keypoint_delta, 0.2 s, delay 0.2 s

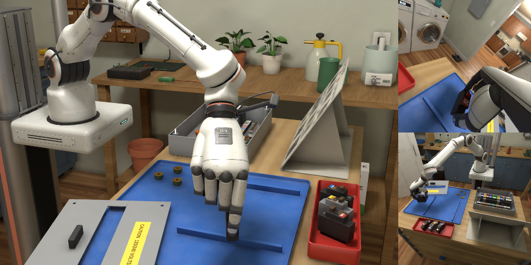R 58 490 804, -1 100 0, -2 0 -100, 46, tips 21 20 177, 21 110 178, 9 64 89, -14 61 79, -31 59 72. Base. Camera 599, -1 36 93, 100 2 0

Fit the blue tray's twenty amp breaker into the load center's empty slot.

R500466522502499484496499515t502536493i504464492m500500500r500500500l501500500 B500500500
